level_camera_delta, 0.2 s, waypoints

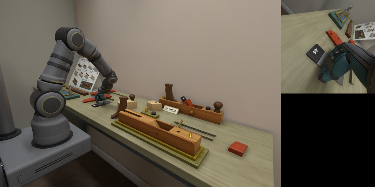R -253 335 903, 3 100 -3, -76 4 65, 24, tips 14 14 91, 14 65 91, 5 37 57. Base. Camera 335, 1 27 96, 100 -3 0

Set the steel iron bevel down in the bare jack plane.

R500498501500500500486t500511497i501488497m500500499 B500500500
